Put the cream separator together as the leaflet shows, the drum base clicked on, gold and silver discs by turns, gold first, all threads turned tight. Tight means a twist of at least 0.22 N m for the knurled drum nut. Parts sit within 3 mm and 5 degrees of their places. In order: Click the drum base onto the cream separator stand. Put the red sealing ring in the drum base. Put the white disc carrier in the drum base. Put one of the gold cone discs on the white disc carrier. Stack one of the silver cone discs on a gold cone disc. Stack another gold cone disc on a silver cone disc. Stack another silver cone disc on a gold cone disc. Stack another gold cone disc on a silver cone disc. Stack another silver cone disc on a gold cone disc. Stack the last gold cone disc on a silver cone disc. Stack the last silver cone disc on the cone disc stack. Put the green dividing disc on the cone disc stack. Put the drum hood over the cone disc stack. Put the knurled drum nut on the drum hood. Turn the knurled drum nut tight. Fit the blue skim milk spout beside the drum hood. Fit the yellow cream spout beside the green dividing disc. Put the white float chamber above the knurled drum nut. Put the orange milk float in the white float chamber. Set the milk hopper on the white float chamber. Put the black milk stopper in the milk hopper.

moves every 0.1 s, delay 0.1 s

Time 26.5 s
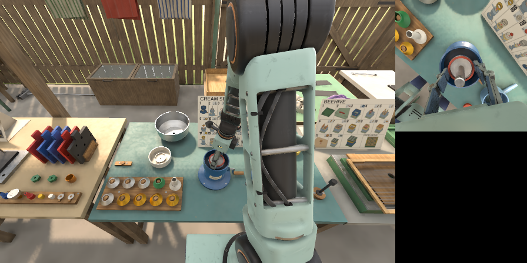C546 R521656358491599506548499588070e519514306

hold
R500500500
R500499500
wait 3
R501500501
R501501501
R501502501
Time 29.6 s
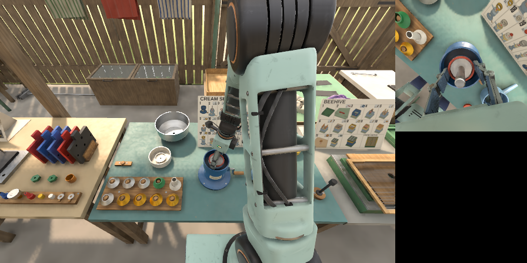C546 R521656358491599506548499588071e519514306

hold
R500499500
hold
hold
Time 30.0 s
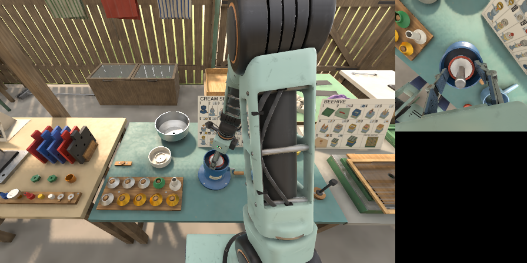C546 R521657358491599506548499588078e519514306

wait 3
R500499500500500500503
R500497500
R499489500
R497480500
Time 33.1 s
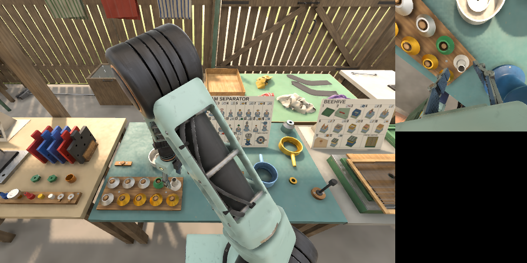C546 R470673343500600501550499587064e485525302

R500514500e494509507
R500508500
R500504500
hold
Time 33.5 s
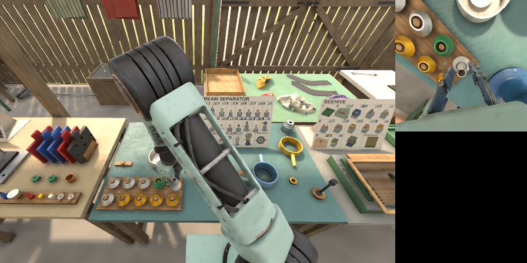C546 R470679343500600501549499587044e483530305

R500500500
hold
R500500500500500500471
R500500500
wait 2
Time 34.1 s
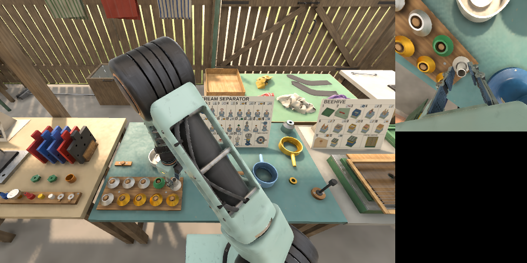C546 R470679343500600501550499587037e483530306

hold
hold
R500498500
R500490500
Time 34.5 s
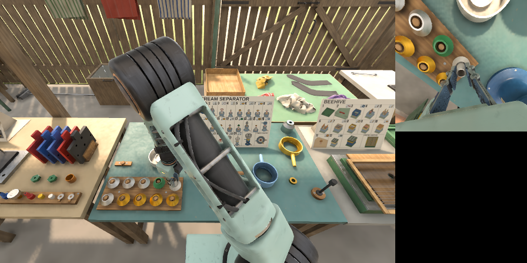C546 R470679343500600501550499587024e483530306

R501480500
R504469501
R509461503
R517456505
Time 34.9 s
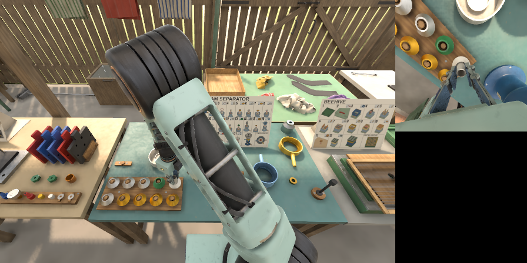C546 R471671343499600502550499587024e486524301

R526454508
R533456511
R537459512e528481483
R538460512
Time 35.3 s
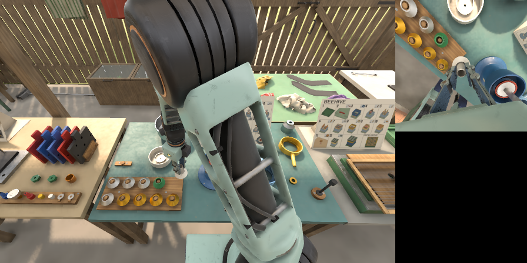C546 R481651346499600502550499587024e498513292

R538460512
R538461513
R539462513
R540468513
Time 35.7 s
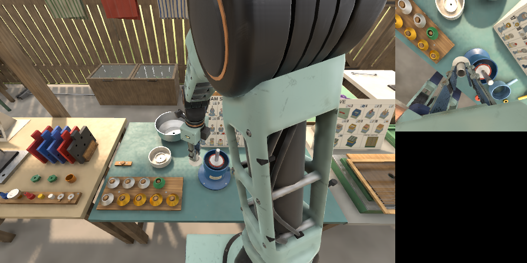C546 R498634351499600501550499587024e511506285

R541475513
R536488512
R527498510
R517502506
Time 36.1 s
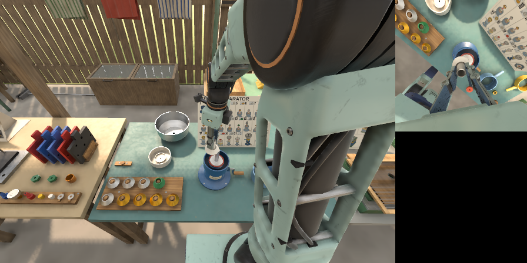C546 R515623356499600501550500587024e518504283

R509501503
R504500501
hold
R500501500
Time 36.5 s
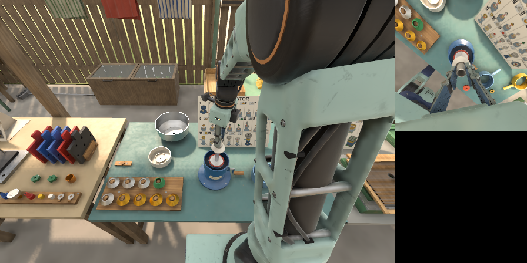C546 R520623358500600501550499587024e519505284

R500501500
R500500500
hold
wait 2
R500505500
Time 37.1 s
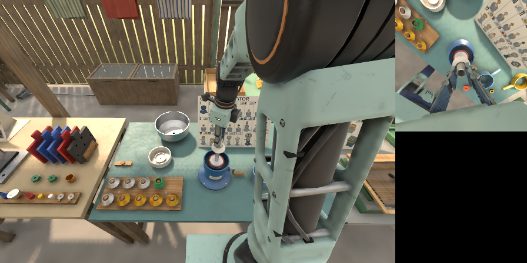C546 R520624358500600501550499587024e519505284

R500510500
R500512500
R500511500
R500512500
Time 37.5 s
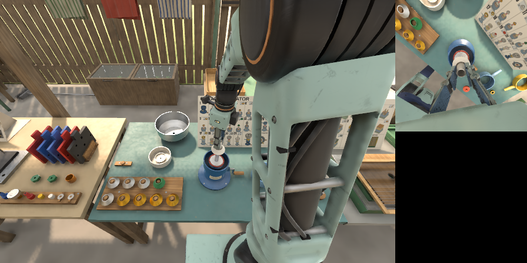C546 R520627358500600501549499587024e518505286

R500515500
R500521500
R500527500e488509517
R500528500
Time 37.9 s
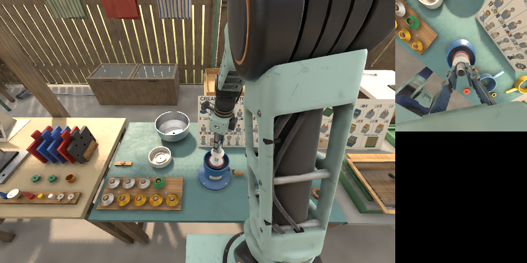C546 R520634358500600501550499587024e516507291

R500525500
R501518500
R500513500
R500508500
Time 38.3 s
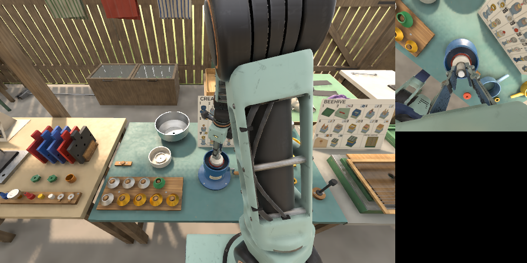C546 R520645358500600501550499587024e512511298

R500505500
hold
hold
R500500500500500500540
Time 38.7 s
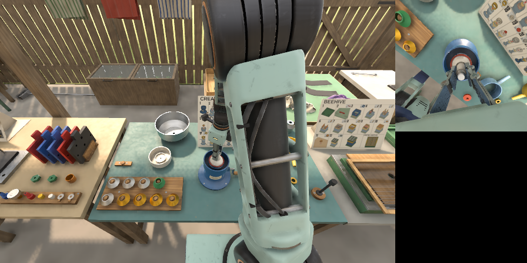C546 R520647358500600501550499587024e511512300

R500500500500500500540
R500500500500500500540
R500500500500500500535
hold
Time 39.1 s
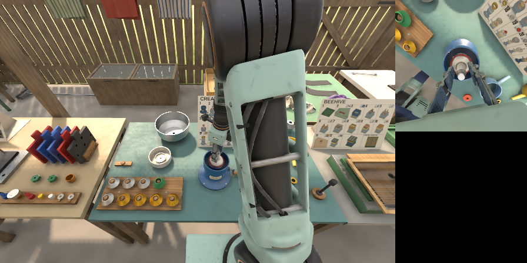C546 R520647358500600501550499587048e511512299

hold
hold
R500499500
R500497500
R500489500
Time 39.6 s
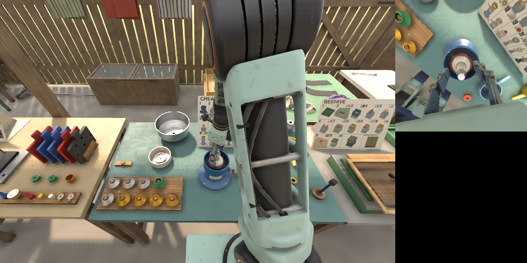C546 R520647358500600501550499587070e512512299

R499479500
R494468496
R486463491
R472475481
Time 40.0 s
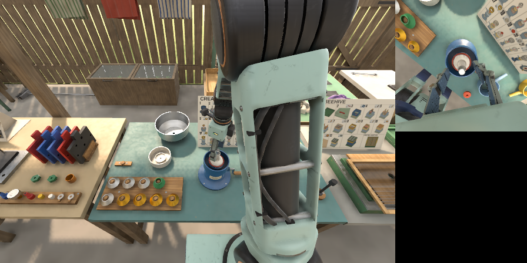C546 R519639357500600501550499587070e514508293

R459494472
R455517469
R458532470
R461541472
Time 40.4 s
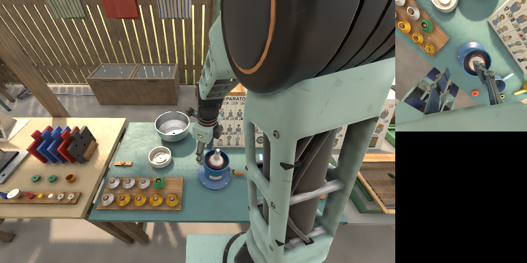C546 R504635348500600502550499587070e514505283

R463542474e467513512
R463544474e464517513
R463544475
R465542475
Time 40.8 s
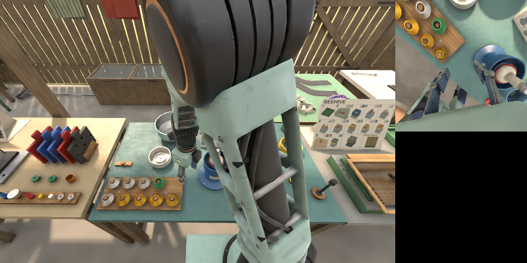C546 R487653336500600501550499587070e500511288

R467538477
R472531481
R479524486
R488514492
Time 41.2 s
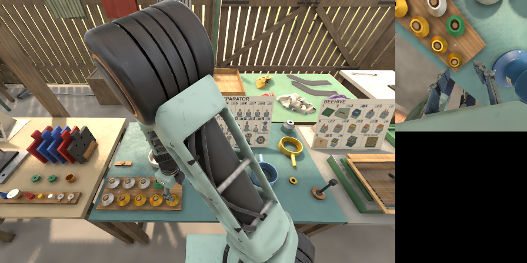C546 R473670326501600501550499587070e486520292

R494507496
R497502499
R498501499
hold
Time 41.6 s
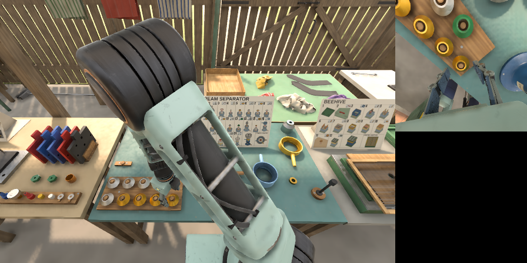C546 R469674324500600501550499587070e483522294

hold
hold
R500510500
R500520500
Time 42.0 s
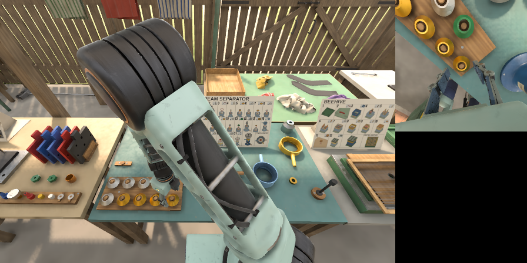C546 R469674324499600501550499587070e483522294

R500521500
R500517500
R500511500
R500507500
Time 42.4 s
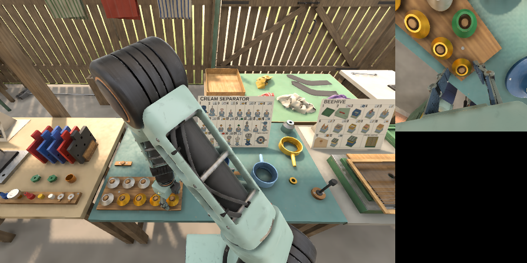C546 R469683324500600501550499587070e480528300

R500503500
hold
hold
R500500500500500500481
hold
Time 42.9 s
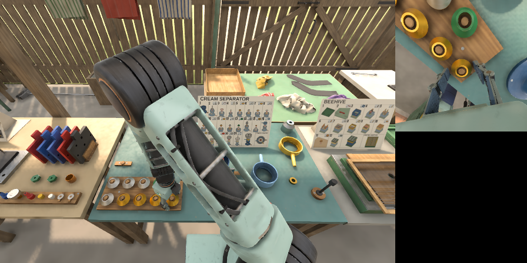C546 R469684324500600501550499587070e480530302

hold
hold
hold
hold
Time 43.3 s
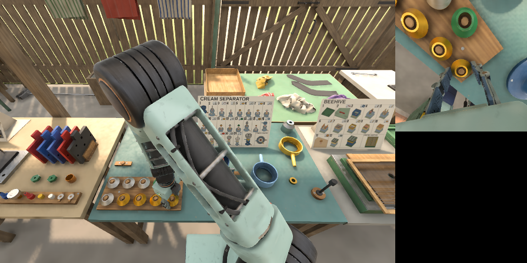C546 R469684324500600501550499587057e480530302

R500498500500500500493
R500490500500500500504
R501479500
R504467503
R510459507
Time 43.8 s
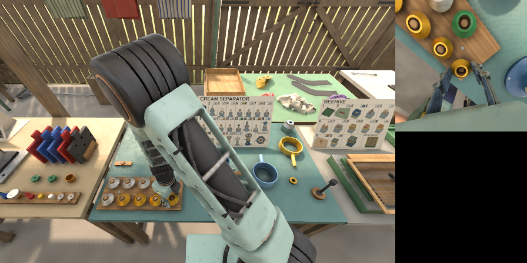C546 R469680324499600501550499587057e482526299

R520454514e526472474
R529454520
R535458523
R538461526
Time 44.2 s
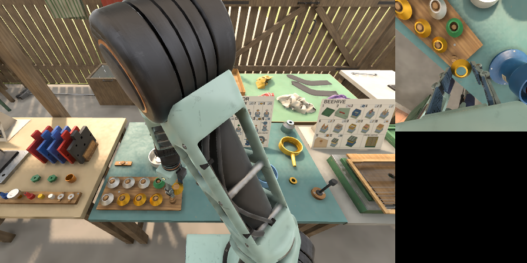C546 R477660329499600501550500587057e493514289

R539461527
R539461528
R539463528
R540465528
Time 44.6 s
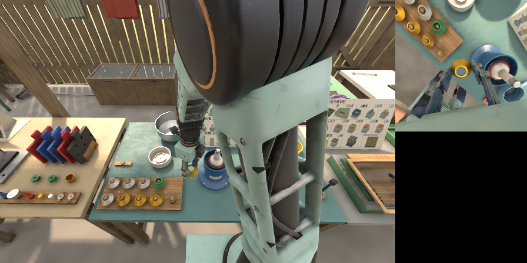C546 R494643340499600501550500587057e508507284

R542472529
R542482529
R535495525
R527502519
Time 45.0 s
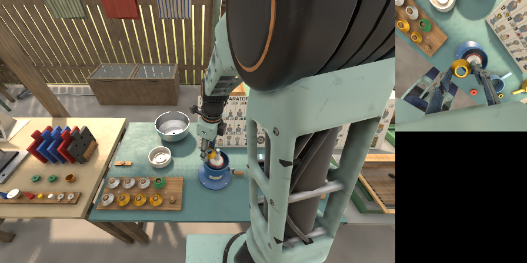C546 R512631352499600501550500587057e516505284

R517503512
R508502506
R504501503
Re496501501
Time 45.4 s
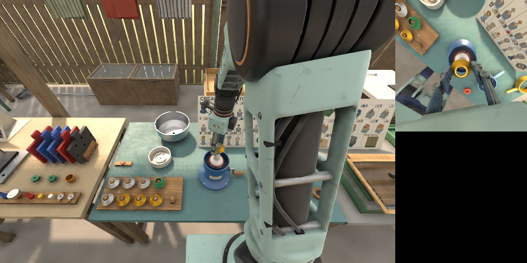C546 R520632358500600501550499587057e516507289

hold
hold
hold
R500510500
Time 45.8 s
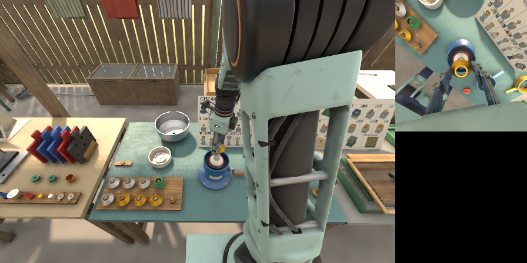C546 R520632358500600501550499587057e515507289

R500520500
R500525500
R500524500
R500523500
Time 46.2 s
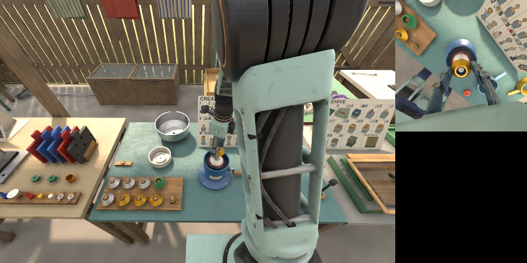C546 R520639358500600501550499587057e513509294

R500523500
R500521500
R500517500
R500513500
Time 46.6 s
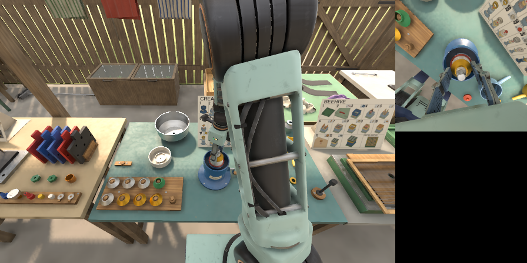C546 R520649358500600501550499587057e511513300

R500510500
R500507500
R500504500
R500502500
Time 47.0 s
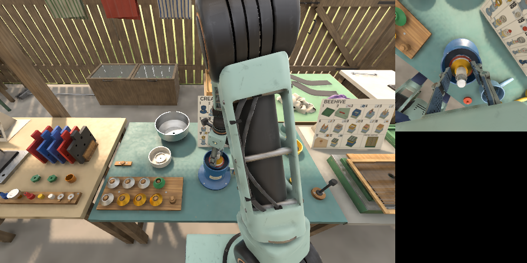C546 R520654358500600501550499587057e510515304

hold
hold
R500500500
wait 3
R500500500500500500513
R500501500
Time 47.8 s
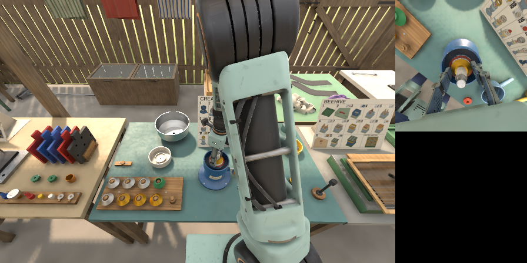C546 R520654358500600501550499587057e510515304

hold
hold
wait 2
R499496500
R498487500
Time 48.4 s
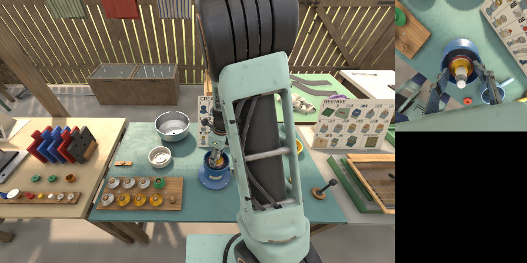C546 R520654358500600501550499587070e510515304

R496476499
R492465499
R482461497500501500500
R467466495499502500500
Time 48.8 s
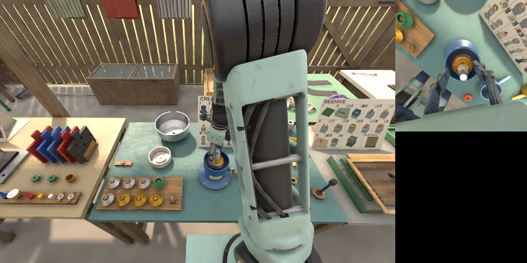C546 R518644358500600501550499587070e512511297

R455481492499503499500
R449505492500503499500
R448522491500503500500e471511505
R447529491499503501500
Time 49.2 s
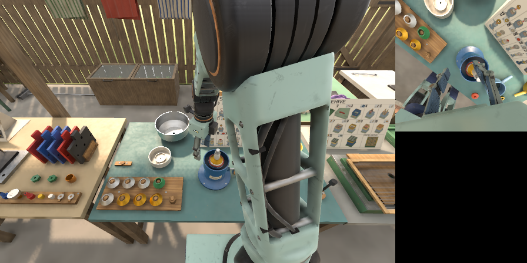C546 R501636355500600502553498585070e508508289

R446529491500503501500
R448528492500503501500
R448529491500503501500
R448529491500503501500
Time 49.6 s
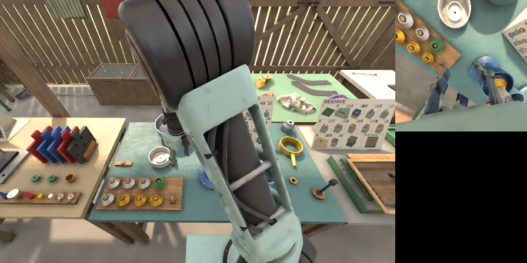C546 R478649352500600501557499582070e494515293

R447529491500503501500e464524501
R447528491501503501500e464526499
R449527492501503501500
R450527492500503501500
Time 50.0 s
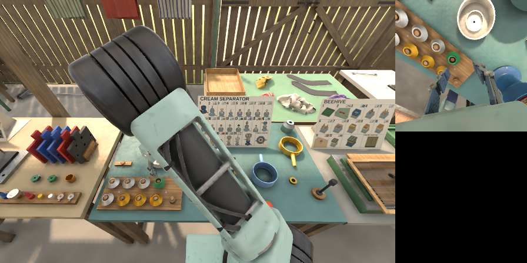C546 R455661348500600501561499579070e479526294

R456524493500503501500
R464519494
R475513496501501501500
R486508498
